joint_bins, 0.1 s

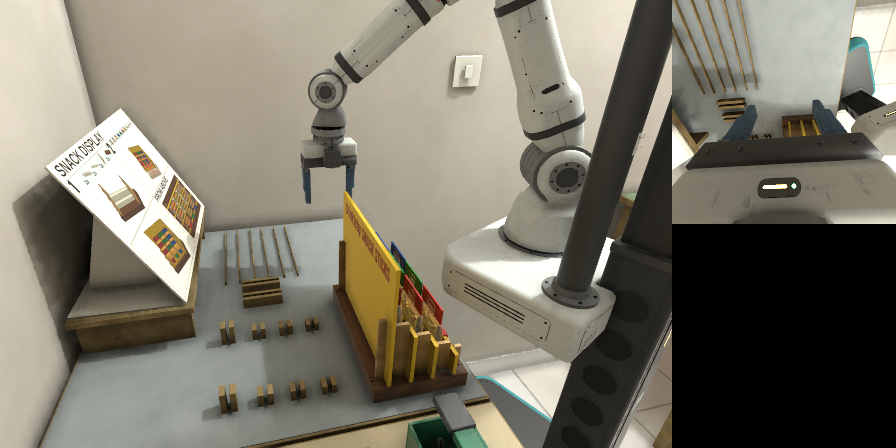R joints -46 18 115 0 47 70, 380 330 184, 0 0 -100, -42 -91 0, 80. Torso joints 495. Base. Camera -288 836 537, 70 -55 -45, -62 -79 0

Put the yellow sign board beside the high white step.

done
